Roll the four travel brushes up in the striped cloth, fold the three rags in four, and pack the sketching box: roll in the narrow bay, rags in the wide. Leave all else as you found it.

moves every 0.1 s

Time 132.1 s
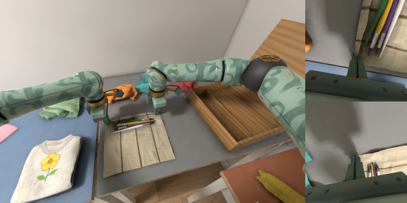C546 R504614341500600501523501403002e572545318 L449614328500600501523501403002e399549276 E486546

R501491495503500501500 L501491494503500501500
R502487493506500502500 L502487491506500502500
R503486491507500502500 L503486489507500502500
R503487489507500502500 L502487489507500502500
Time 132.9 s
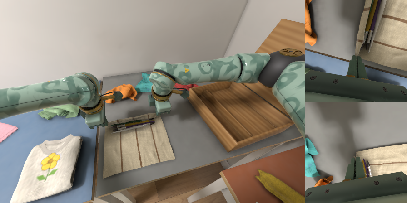C546 R506605334496599517523517404002e580541316 L451605321496598517523518404002e393544272 E486546

R502493491505500502500 L503493491505500502500
R502494491506500501500 L502494491505500502500
R502495492505500501500 L502495492505500501500
R501497495503500501500 L501497495503500501500
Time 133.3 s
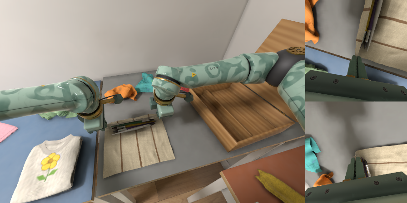C546 R507603331494597524523525406002e582540316 L452603317494597524522525406002e391542271 E486546

hold
hold
hold
R500499499
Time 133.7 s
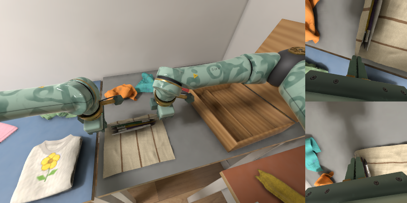C546 R507603330493597525522526406002e583540316 L452603317494597525522526406002e391542271 E486546

hold
hold
R502500496504500500500 L501500494504500501500
R503500491507500501500 L502500489507500502500
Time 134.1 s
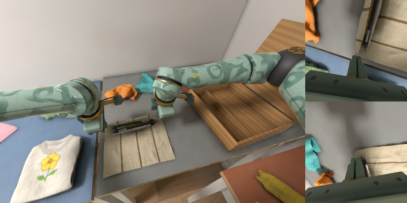C546 R507603330493596527522527407002e583539315 L452603316493596527522528407002e391542270 E486546

R504500488509500502500 L503500486508500502500
R504501488508500502500 L503501487508500502500
R503503488508500502500e502499500 L503503488509500502500
R502505488509500503500 L503505488509500503500
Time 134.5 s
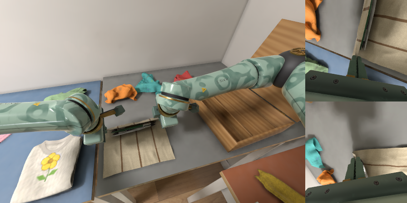C546 R508604325490592538521539411002e584540315 L453604311491592538521540411002e390542270 E486546

R503507489510500502500 L502508488509500503500
R503509490509500502500 L502509490509500503500
R501508492507500502500e493494503 L502509492508500502500
R501506494505500501500e488485503 L502508493507500502500
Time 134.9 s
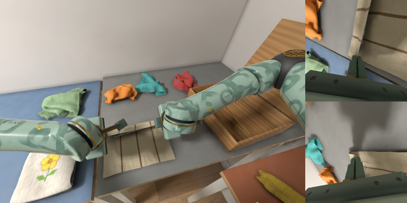C546 R509607321487586549520551416002e583540316 L454607307488586550520551416002e391545270 E486546

R501503497e491486502 L501508494506500502500
R501501498e497493501 L501507496505500501500
R501500499500500500500 L501505498503500501500
hold
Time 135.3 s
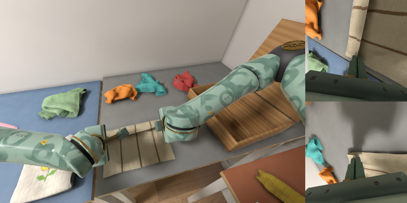C546 R510608320487585551520553418002e580536316 L455610305486582556519557420002e392549271 E486546

hold
hold
hold
hold
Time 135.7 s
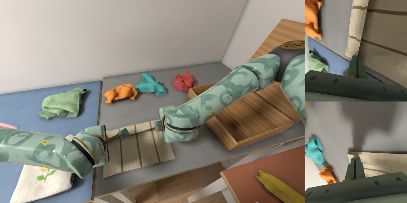C546 R510608320487585551520553418002e580536316 L455610305486582556518557420002e392549271 E486546

hold
hold
hold
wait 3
R501503500497500499500 L500500499497500499500
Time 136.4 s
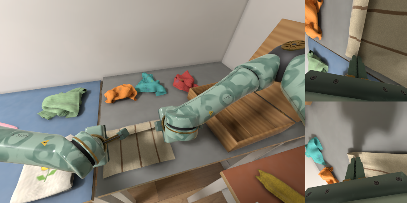C546 R510608320487585551520553418002e580536316 L455610305486582556518557420002e392549271 E486546

R501506499493500498500 L500501499494500498500
R501508499491500498500 L499502500492500498500
R500507498491500498500 L499502500492500498500e498494499
R500504498494500499500 L500501500
